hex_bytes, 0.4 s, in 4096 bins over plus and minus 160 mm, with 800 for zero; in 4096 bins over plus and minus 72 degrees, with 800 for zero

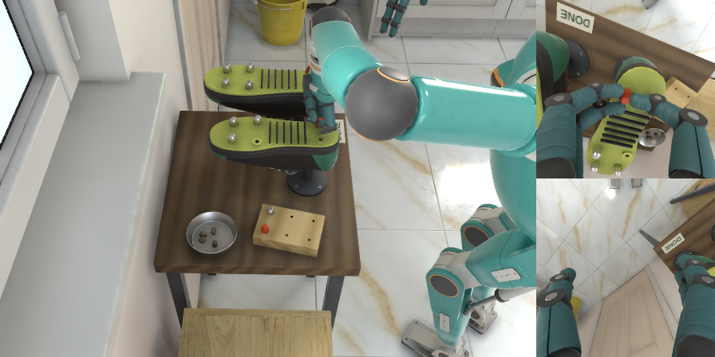R 313 712 1064, 0 100 0, -65 0 -76, 126, tips 0 -75 146, 12 74 147, -12 74 147. L 112 807 813, 0 100 0, 26 0 -96, 5, tips 0 13 130, 12 -10 131, -12 -7 130. Base. Camera 971, 0 77 64, 100 -1 0

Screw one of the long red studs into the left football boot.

80080080080080080000080080080080080080080080080080180B7FD8007FF7E3EDE80089E84680075585B80079582A800800800
